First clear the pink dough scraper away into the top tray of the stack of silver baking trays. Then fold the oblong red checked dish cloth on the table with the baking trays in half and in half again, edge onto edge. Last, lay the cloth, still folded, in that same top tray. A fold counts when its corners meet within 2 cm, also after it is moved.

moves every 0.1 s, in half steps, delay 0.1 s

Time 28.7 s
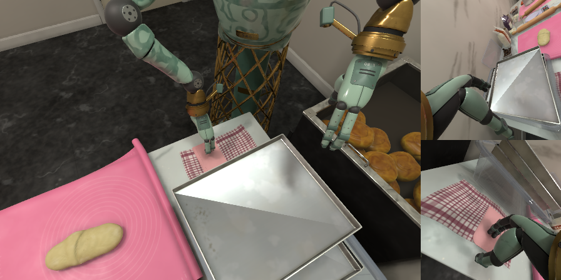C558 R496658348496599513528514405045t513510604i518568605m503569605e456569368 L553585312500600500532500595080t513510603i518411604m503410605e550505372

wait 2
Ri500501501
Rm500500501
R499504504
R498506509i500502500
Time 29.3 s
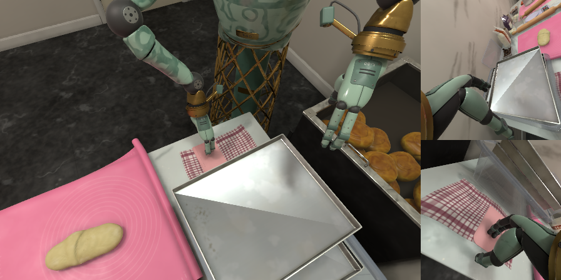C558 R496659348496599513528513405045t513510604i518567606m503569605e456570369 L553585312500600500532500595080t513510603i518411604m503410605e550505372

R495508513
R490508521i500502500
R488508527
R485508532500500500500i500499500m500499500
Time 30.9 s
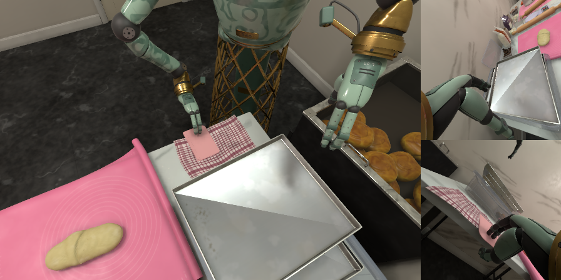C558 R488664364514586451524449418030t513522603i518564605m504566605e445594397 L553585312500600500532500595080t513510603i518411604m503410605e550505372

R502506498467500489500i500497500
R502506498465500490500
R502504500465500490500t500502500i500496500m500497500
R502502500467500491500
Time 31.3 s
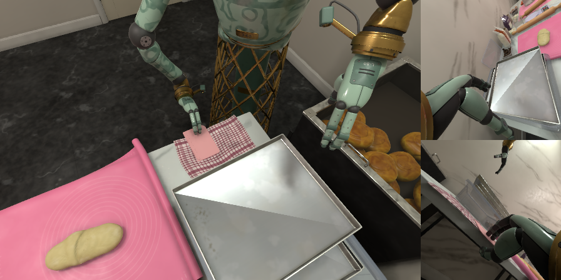C558 R488664362520569430519427434025t513524603i518561605m504562605e454602401 L553585312500600500532500595080t513510603i518411604m503410605e550505372

R502500502472500494500m500497500
R501496504478500495500t500503500i500497500m500497500
R499494504t500504499i500496499m500497499
R498496502t500505499i500496499m500497499
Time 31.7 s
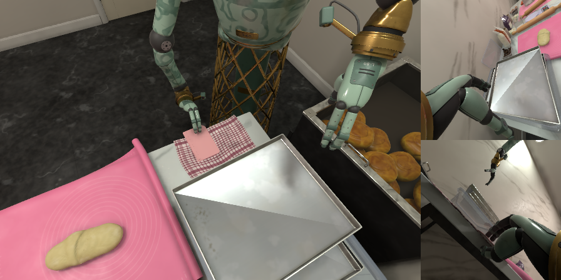C558 R488664362524551418514414451019t513526603i518557605m504559605e465609407 L553585312500600500532500595080t513510603i518411604m503410605e550505372

Rt499499501i500497500m500494500
Rt499498502i500498501m500491501
Rt499499502i500498501m500497501
Rt500502501i500496501m500496501
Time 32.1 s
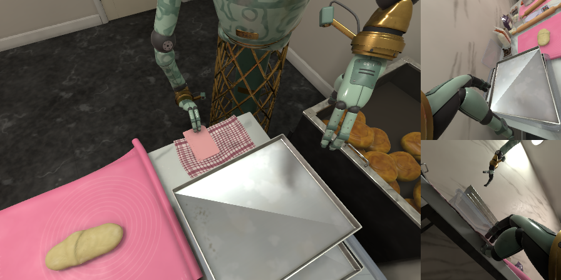C558 R488663362524550417514414452013t513527604i518553605m504553605e465609407 L553585312500600500532500595080t513510603i518411604m503410605e550505372

R500498502t500504500i500495500m499500500
Rt500505500i500494500m500500499
Rt500505500i500498500m500501500
Rt500505500i500499499
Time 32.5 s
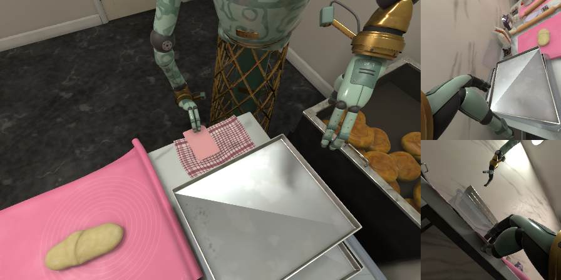C558 R488663362524550417514414452007t513530605i518549606m503551605e464609407 L553585312500600500532500595080t513510603i518411604m503410605e550505372

Rt500505500
Rt500503499i499494499m500499500
Rt501505498i499491498m500497499
Rt501509496i499488496m500496498
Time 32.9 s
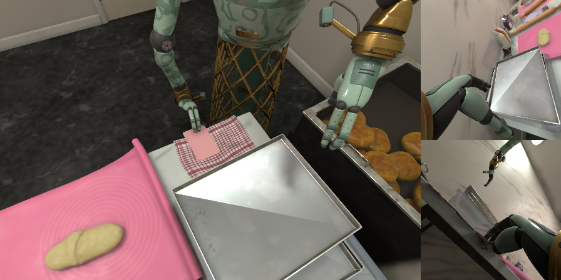C558 R488663362524550417514414452004t513534605i518550606m503551606e464609407 L553585312500600500532500595080t513510603i518411604m503410605e550505372

hold
hold
Ri499491497
R502494500m500499500
R502482500
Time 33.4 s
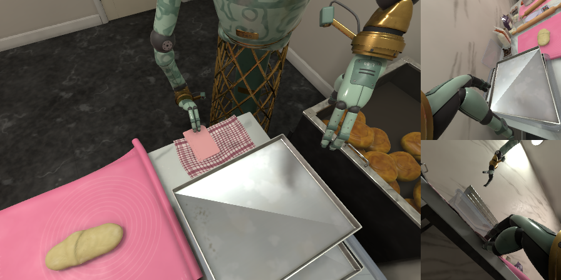C558 R488663362524550417514413452001t513535604i517548606m503549604e465609407 L553585312500600500532500595080t513510603i518411604m503410605e550505372

R502468498
R502452491e446468480
R506442482
R511438475
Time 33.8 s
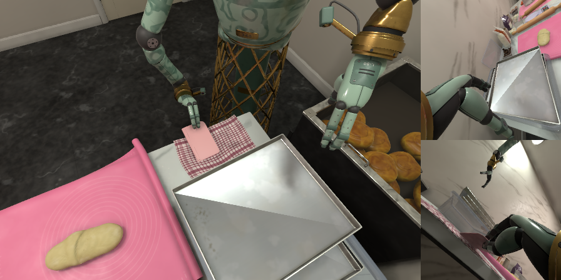C558 R488655361524551417514414451000t513535604i517546606m503548605e456604403 L553585312500600500532500595080t513510603i518411604m503410605e550505372

R511440477
R507440486
R505454495i500492497m500498499
R504478499498500498500
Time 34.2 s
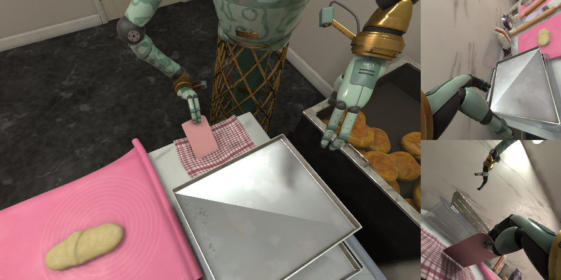C558 R489642357524551417514414451000t512536603i517546605m503549605e447596398 L553585312500600500532500595080t513510603i518411604m503410605e550505372

R502494502
hold
hold
hold
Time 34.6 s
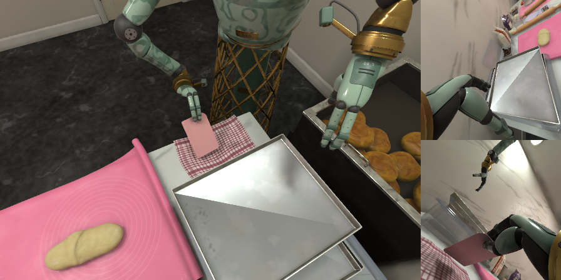C558 R490640357524550417514413452000t512536603i518545605m503549605e445594398 L553585312500600500532500595080t513510603i518411604m503410605e550505372

hold
R502500502
hold
hold
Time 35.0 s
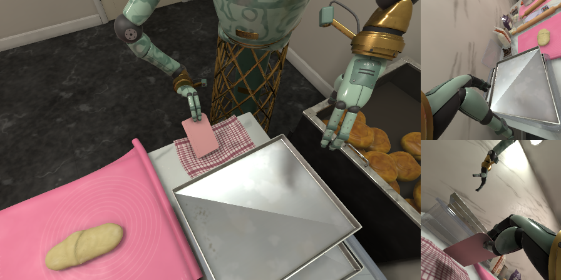C558 R490640356524550417514413452000t512536603i518545605m503549605e445594398 L553585312500600500532500595080t513510603i518411604m503410605e550505372

R507486494498500502500
R513466485497500507500
R517444476496500509500
R523426468492500512500
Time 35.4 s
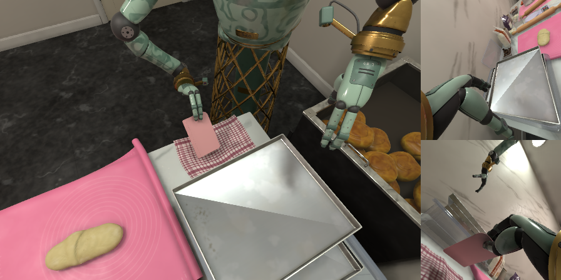C558 R491635354523550416516413453000t512536603i518545605m503549605e444592396 L553585312500600500532500595080t513510603i518411604m503410605e550505372

R526414463491500514500
R528410461491500516500m500497498e479456482
R527410459491500516500
R529412458491500514500
